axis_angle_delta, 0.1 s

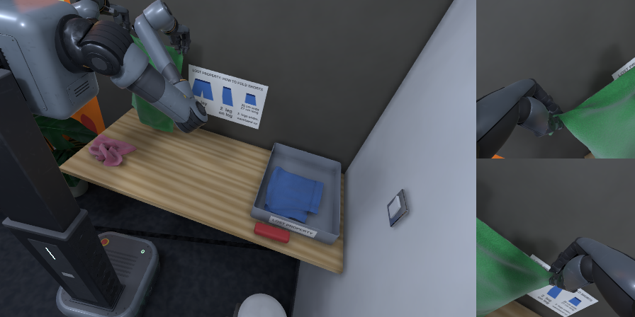R 540 -225 523, 24 -5 -97, 96 -16 25, 0, tips 14 41 124, 24 52 124, 6 52 126, -13 47 121. L 584 28 530, 26 -3 -96, -95 15 -26, 0, tips 16 -37 124, 24 -52 125, 6 -52 125, -13 -48 121. Base. Camera -481 -601 954, 73 4 -69, 18 -97 14

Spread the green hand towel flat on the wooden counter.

right position: -0.1 -0.4 0.0; rotation: 0.84 -0.27 0.48 0.1; thumb: 0.8 4.0 -2.3; index: -0.2 -2.1 -1.2; middle: 0.0 -1.5 -0.8; ring: 0.0 0.0 0.0
left position: 0.0 -0.2 0.0; rotation: 0.99 0.08 0.09 0.1; thumb: 0.8 -4.2 -2.3; index: -0.2 2.6 -1.3; middle: 0.0 1.3 -0.7; ring: 0.0 0.0 0.0
base: 0.0 0.0 -4.5
